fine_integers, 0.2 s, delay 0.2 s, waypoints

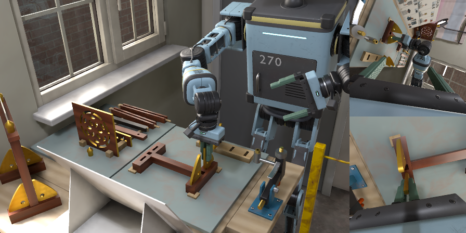R 590 -76 102, 1 0 -100, 1 -100 0, 7. L 472 124 309, 37 -84 -41, 16 -37 91, 110. Base. Camera 1465 419 824, -71 -50 -49, -56 83 -5
58977,-7562,10155,31383,115,176,746,47224,12387,30890,19571,4119,2680,11000,0,0,0

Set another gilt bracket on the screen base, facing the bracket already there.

58980,-7563,9155,31360,337,166,36,47278,12483,30941,19602,4115,2662,11000,-11,19,2
